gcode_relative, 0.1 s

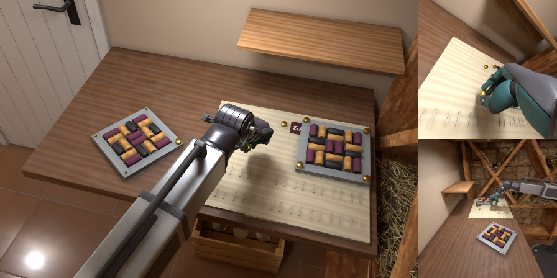R 666 -369 933, 0 1 -100, 81 -58 0, 9, tips 15 36 121, 24 62 123, 5 59 122, -8 29 68, -16 30 59. Base. Camera 2 -270 1725, 66 1 -75, 1 -100 0

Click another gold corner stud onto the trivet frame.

G91 G1 X-3.9 Y22.0 Z0.6 A0.0 B0.0 C-1.9 S0.0
M100 (ring) 0.1 0.4 -1.9
M100 (little) -0.8 0.9 -0.9
